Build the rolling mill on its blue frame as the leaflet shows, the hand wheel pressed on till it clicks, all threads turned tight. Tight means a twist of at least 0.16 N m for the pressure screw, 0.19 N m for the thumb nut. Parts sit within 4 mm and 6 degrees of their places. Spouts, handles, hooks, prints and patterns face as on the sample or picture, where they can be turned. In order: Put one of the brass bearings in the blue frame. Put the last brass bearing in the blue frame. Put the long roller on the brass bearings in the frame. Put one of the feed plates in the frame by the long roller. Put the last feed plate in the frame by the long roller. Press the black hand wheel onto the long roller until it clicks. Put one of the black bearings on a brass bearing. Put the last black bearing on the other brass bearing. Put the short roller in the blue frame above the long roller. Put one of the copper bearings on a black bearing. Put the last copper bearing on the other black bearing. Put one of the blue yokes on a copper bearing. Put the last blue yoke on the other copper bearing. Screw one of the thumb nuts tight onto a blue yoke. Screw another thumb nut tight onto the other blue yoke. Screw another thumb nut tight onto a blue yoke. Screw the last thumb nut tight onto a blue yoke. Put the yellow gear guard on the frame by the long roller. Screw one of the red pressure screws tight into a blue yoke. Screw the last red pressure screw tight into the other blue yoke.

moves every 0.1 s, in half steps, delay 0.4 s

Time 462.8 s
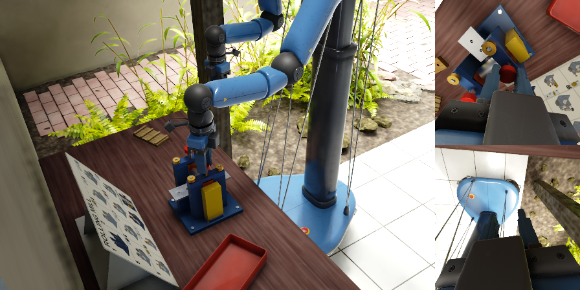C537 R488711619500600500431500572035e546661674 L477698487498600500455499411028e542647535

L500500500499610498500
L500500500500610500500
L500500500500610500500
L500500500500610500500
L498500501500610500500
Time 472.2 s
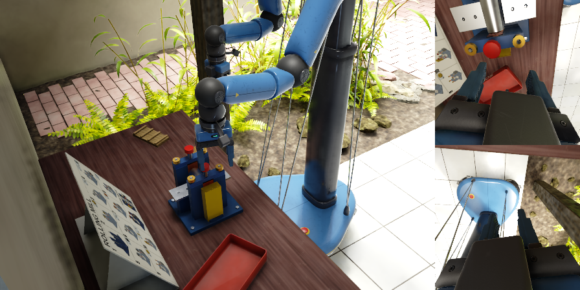C537 R488711619500600500431500572035e546661674 L488691480500600499599500515070e546648533

L570506453
L558504461
L542504472500500500500
L526502485
L513500494
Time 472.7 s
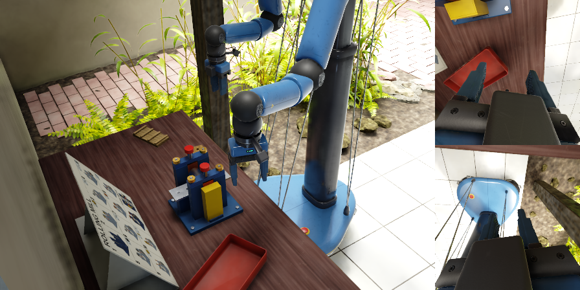C537 R488711619500600500431500572035e546661674 L510693465500600500599500515070e556650529

hold
hold
hold
hold
hold
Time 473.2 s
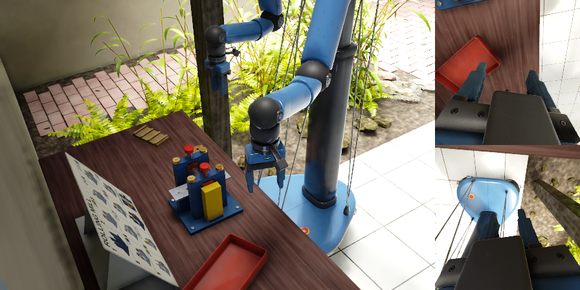C537 R488711619500600500431500572035e546661674 L518694460500600500599500515070e560650527

hold
hold
hold
hold
hold
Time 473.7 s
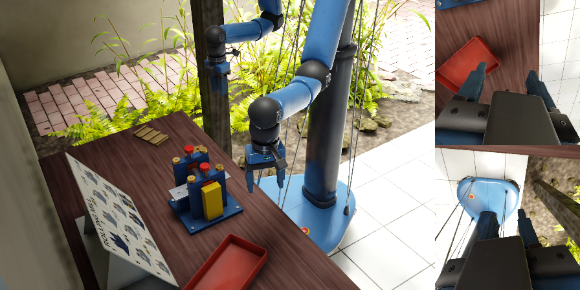C537 R488711619500600500431500572035e546661674 L518694460500600500599500515070e559650527

hold
hold
hold
hold
hold
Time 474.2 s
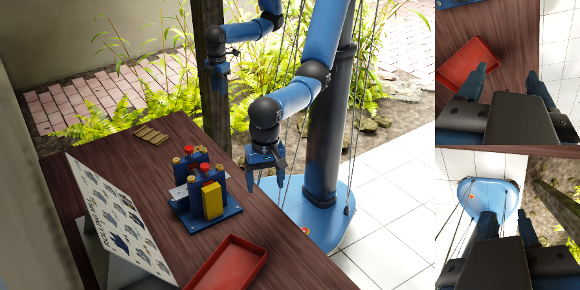C537 R488711619500600500431500572035e546661674 L518694460500600500599500515070e559650527

done
